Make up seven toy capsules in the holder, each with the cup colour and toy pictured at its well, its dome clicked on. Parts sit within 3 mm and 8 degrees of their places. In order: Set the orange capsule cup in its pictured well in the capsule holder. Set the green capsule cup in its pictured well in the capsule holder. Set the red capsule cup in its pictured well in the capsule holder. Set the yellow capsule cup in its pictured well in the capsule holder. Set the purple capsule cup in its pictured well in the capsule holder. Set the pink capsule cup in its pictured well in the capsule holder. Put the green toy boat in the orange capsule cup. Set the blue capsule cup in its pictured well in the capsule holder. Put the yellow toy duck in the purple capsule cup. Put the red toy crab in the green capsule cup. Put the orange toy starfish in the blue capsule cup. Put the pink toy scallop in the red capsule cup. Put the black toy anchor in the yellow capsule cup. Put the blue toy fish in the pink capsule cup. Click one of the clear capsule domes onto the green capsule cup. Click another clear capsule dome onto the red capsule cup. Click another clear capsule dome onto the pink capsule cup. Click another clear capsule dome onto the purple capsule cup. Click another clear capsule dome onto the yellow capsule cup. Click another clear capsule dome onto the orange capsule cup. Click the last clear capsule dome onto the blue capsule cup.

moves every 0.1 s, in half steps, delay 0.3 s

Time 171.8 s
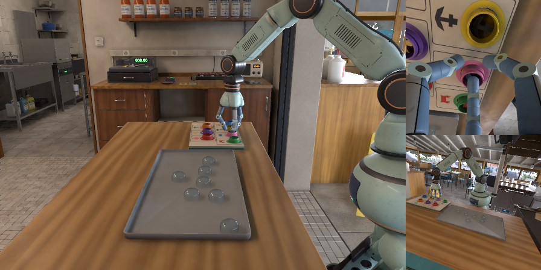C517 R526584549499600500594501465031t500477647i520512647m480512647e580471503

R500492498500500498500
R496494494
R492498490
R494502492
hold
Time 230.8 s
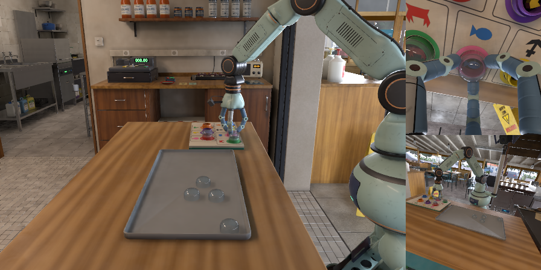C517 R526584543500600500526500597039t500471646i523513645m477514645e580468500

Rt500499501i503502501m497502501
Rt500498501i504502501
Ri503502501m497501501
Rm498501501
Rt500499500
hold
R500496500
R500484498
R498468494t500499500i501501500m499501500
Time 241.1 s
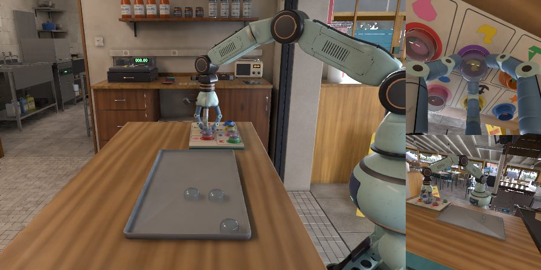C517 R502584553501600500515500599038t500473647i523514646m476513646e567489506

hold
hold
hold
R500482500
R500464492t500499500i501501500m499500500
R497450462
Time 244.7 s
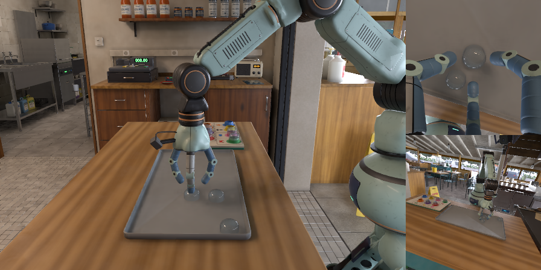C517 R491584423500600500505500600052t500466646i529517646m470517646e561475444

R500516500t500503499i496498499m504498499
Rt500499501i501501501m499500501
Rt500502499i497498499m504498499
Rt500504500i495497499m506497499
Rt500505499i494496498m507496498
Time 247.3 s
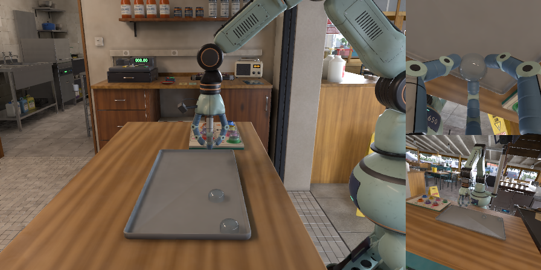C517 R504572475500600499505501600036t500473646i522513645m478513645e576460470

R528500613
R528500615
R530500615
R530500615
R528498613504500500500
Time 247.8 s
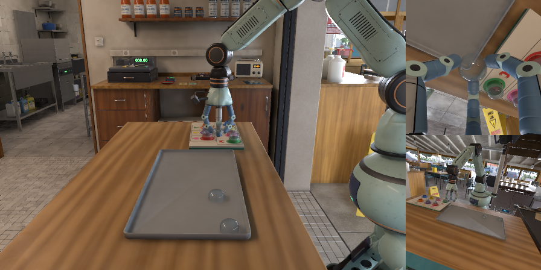C517 R512572506500600499505501600036t500473646i522513645m478513645e579460482

R530500615
R530500615
R528502613
R526510608
R526520596
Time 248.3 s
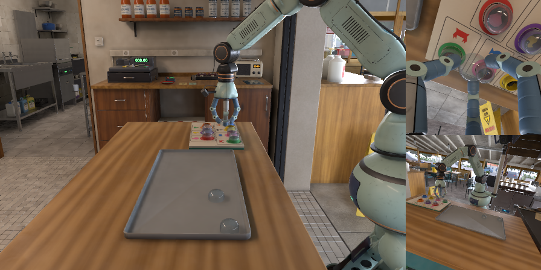C517 R520572538500600500505500600036t500473646i522513645m478513645e581465496

R517526566
R509528532
R502520510
R500510502
Rm503497499
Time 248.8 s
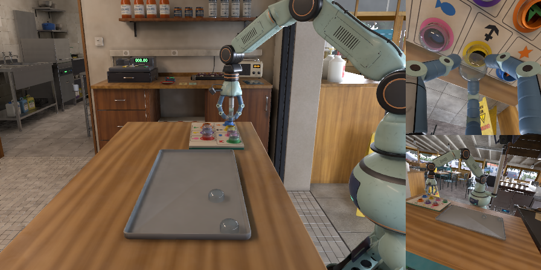C517 R526577562500600500505500600036t500473646i522513645m478513645e581474508

hold
hold
R500512500
R500524500
R500522500
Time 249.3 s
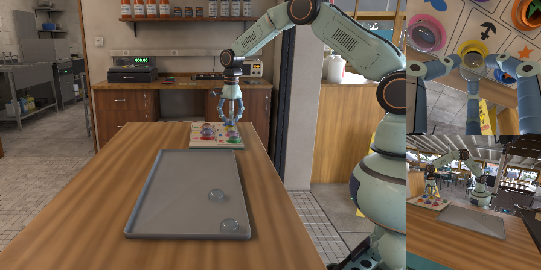C517 R526579563500600501505499600036t500473646i522513645m478512646e580474508

R500512500
R500506500
R500504500
hold
hold
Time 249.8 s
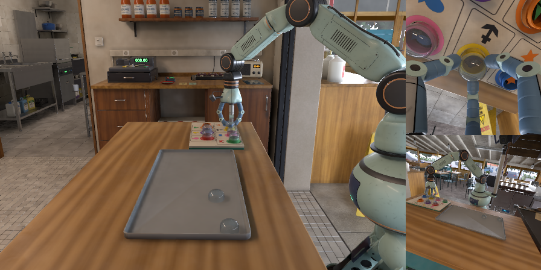C517 R526583563500600501505499600036t500473646i522513645m478512646e579476509

hold
R498508500t500507498i491496496m509495496
R498516502t500511497i486493494m514493494
R500514502
R500514500t500511496
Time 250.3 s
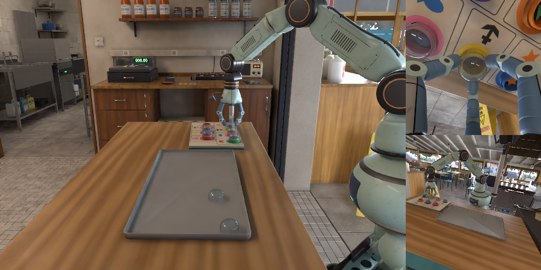C517 R526584563500600501505499600036t500473646i522513645m478512646e579476509

hold
R500510500t500508497i491494496m510495496
R500502500t500502500i497498499m504498499
R500496500t500498500i501500500m499500500
R500496500t500496500i503502500m497501500
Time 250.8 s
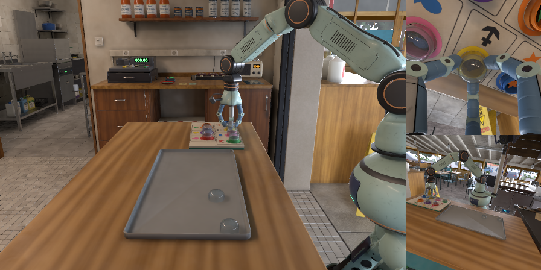C517 R526585563500600501505499600034t500474645i521513645m478512645e579477510

Rm497502500
R500498500t500498500
Ri502501500m498502500
Rt500498501i503501501m497502501
hold
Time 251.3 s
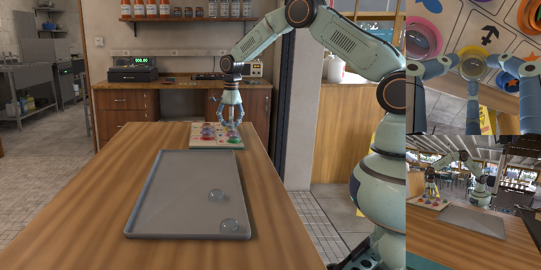C517 R526584563500600501505499600042t500469646i524515645m475514645e579477509

Ri503501501m498502501
Ri502501501
R500498500
R500482500
R498464494t500498500i501501500m498501500
R495450464i501501500
R491448430t500499500
R484462400
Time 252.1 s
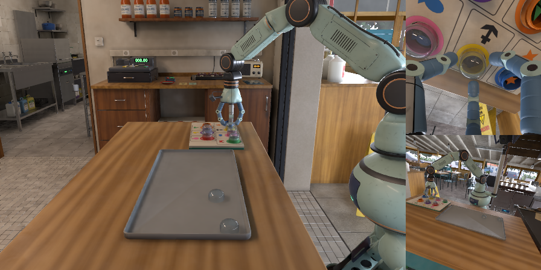C517 R526580562500600501505499600049t500467647i528516646m472516646e580475508

R484484382
R482498376498498500500
R482500376
R482500378
R482500376498498498500
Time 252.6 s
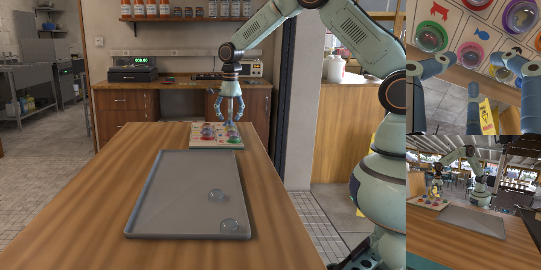C517 R522573536500600501504499600052t500466647i529517646m470517646e582462493

R482500376
R482500376498498500500
R484502378
R484502378
R482500376498498500500
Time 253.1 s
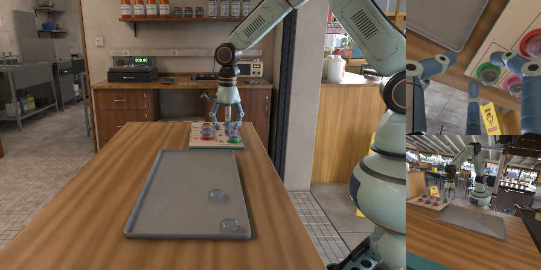C517 R517573502500600501503499600052t500466647i529517646m470517646e582457478

R480498374
R482500376
R484502378
R482500378498498500500
R482500378
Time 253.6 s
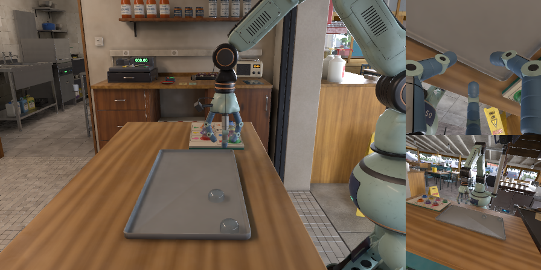C517 R513573472500600501501499600052t500466647i529517646m470517646e581455468

R482502378
R482504378496498500500
R484518386
R484534400
R491542438
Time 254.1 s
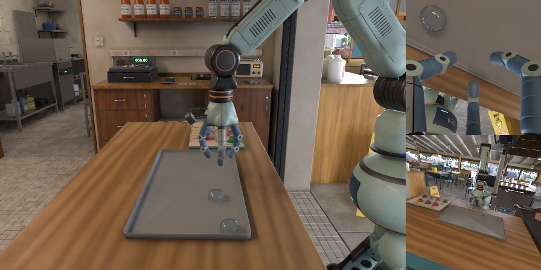C517 R508573435500600501500499600052t500466647i529517646m470517646e576459452

R496538476
R498524496
R500512500
hold
hold
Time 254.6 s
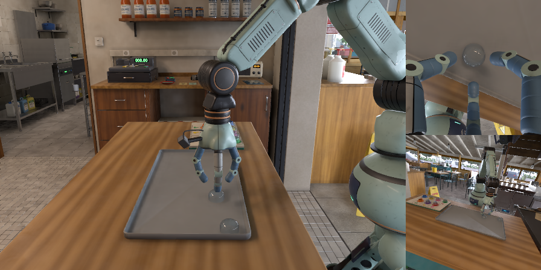C517 R506582421500600500500500600052t500466647i529517646m470517646e570465445

hold
R500518502
R500538502
R500540502t500504499i496497499m504497499
R500530502t500502500i498499500m502498500
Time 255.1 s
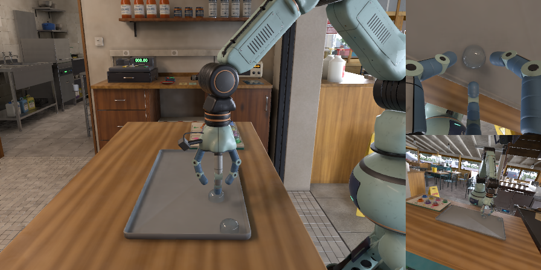C517 R506584421500600500500500600052t500466647i529517646m470517646e569466444

R502514500t500503499i496498499m504498499
Rt500499501i501500501m499501501
R500500500t500500501i501500501m500500501
Rt500504501i497498501m503498501
Rt500505500
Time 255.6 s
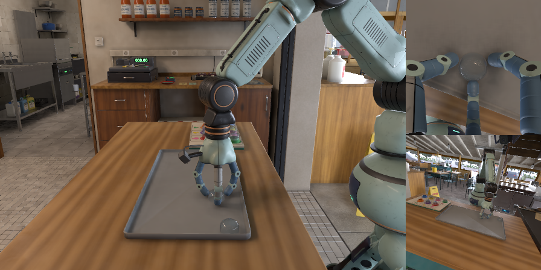C517 R506590421500600500500500600046t500468646i527516646m473516646e567469444

Rt500506500i495497500m505497500
Rt500506500i495497500m505497500
Rt500502499i498499499m502499499
Rt500504498i494497498m506497498
R500502500t500505497i492495496m508496496
Rm507496497
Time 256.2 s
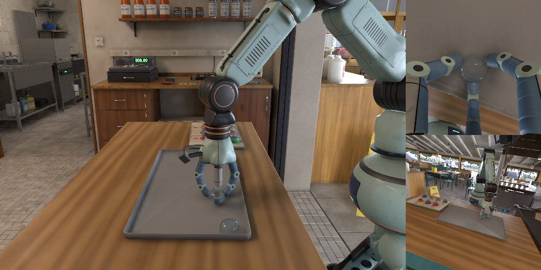C517 R506590421500600500500500600037t500474647i523513647m476514647e567469444

Ri493496497
hold
hold
R500484500
R500462504
R500434514
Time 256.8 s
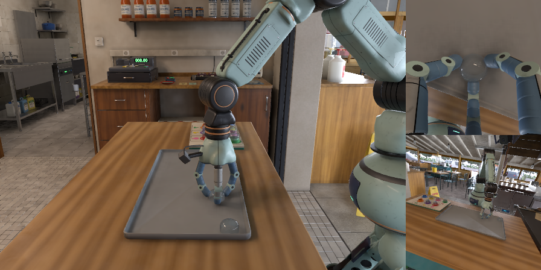C517 R506590421500600500500500600036t500474646i522513646m478513646e567469444

R501420532
R497436568
R496462602
R496482620
R496494622
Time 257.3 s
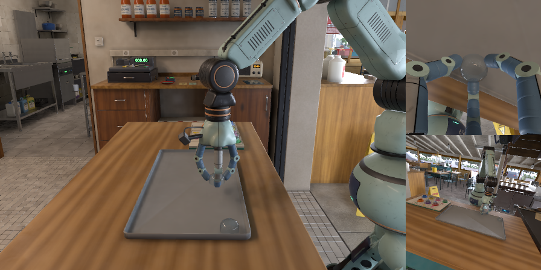C517 R506578424500600500500500600036t500474646i522513646m478513646e572463447

R496500622
R496500622
R496500624
R496500624
R496500624504500500500
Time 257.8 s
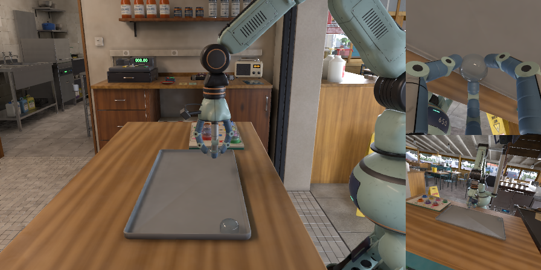C517 R505573455500600499500501600036t500474646i522513646m478513646e576459460

R496500622
R496500622
R496498622i493497498m505495498
R496500622
R496500622
